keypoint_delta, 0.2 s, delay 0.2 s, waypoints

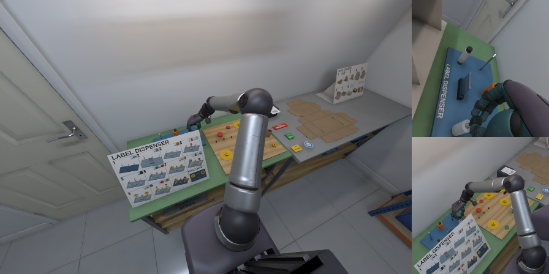R -73 644 620, 0 100 0, -100 0 1, 9, tips 15 35 124, 24 59 125, 6 59 125, -10 42 56, -22 42 51. Base. Camera 763, 0 75 67, 100 0 0

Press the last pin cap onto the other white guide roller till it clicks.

R500508500492500499510500499t502518493i498490497m500491496r500500500l501500500 B501500500
